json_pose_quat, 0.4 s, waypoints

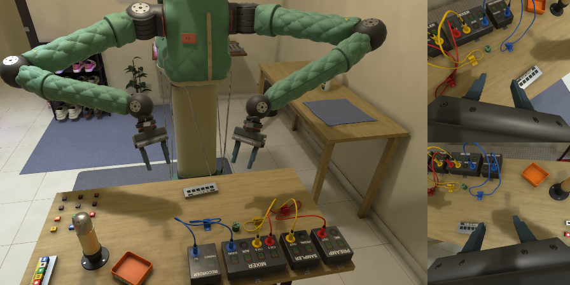R 678 -213 198, 49 21 -85, 38 -92 0, 60. L 697 83 182, 38 -33 -87, -66 -76 0, 53. Base. Camera 1482 -157 817, -82 14 -56, 17 99 1
{"right": {"position": [0.678, -0.213, 0.198], "rotation": [0.055, -0.942, -0.188, -0.273], "gripper": 0.060}, "left": {"position": [0.697, 0.083, 0.182], "rotation": [0.090, 0.905, -0.338, 0.243], "gripper": 0.053}, "base": [0.000, 0.000, 0.000]}

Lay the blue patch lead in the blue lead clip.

{"right": {"position": [0.677, -0.212, 0.198]}, "left": {"position": [0.678, 0.123, 0.198], "rotation": [0.060, 0.938, -0.213, 0.268], "gripper": 0.060}}
